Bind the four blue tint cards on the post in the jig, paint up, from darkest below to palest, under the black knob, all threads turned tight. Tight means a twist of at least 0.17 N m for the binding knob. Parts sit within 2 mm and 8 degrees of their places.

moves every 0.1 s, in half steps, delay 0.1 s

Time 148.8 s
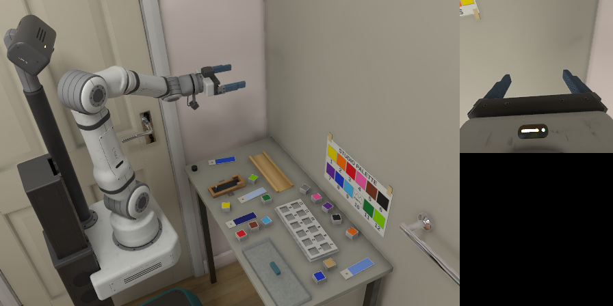C539 R492691588591507540461496592110e398643493

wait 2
R504502494504504504500
R510504486510508508500
R516508478516512514500
R520514468522518518500
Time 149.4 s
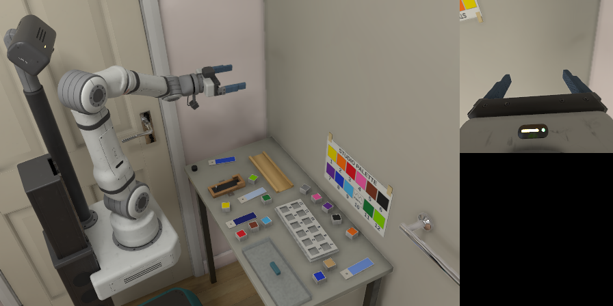C539 R493691587592509537463492593110e398643493

R524518460528524524500
R526524452534530528500
R523528446538534532500
R519534442544538534500
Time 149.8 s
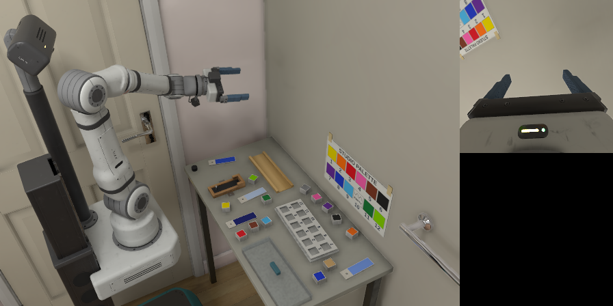C539 R498695578595518524482468593110e398643493

R515538440550544535500
R509544442554548535500
R503548444556552537500
R493550448558554537500
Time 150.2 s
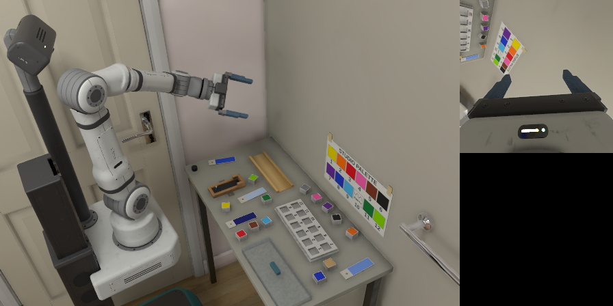C539 R501703566592538505522437575110e398643494

R486552456560556537500
R478550466562558535500
R474546478560560535500
R470540488558560535500
